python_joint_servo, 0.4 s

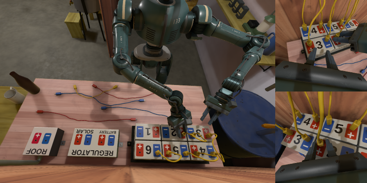R joints 82 0 -93 62 57 -50 43, 633 114 186, 58 33 -75, 50 -86 0, 31. L joints 91 62 -100 105 73 -37 21, 574 234 228, 62 -36 -69, -50 -87 0, 31. Torso joints 484. Base. Camera 767 -153 836, -49 4 -87, -2 100 6
right.servo_j([1.437, 0.002, -1.625, 1.080, 0.998, -0.873, 0.759])
right.gripper.move(0.031)
left.servo_j([1.588, 1.087, -1.740, 1.827, 1.274, -0.646, 0.366])
left.gripper.move(0.031)
torso.move(0.484)
base.move(0.000, 0.000, 0.000)

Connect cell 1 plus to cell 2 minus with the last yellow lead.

right.servo_j([1.489, 0.060, -1.632, 1.209, 1.004, -0.923, 0.823])
left.servo_j([1.586, 1.087, -1.740, 1.827, 1.272, -0.644, 0.367])
torso.move(0.485)
